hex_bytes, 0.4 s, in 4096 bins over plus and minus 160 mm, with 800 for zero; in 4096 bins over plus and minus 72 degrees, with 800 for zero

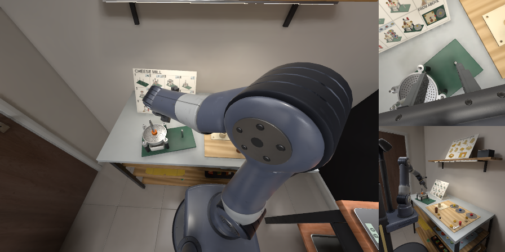R -81 459 420, 10 88 47, 98 0 -22, 53. Base. Camera 680, 0 78 62, 100 0 0

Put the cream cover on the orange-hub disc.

866CA3A9279D7B68BE680800800800
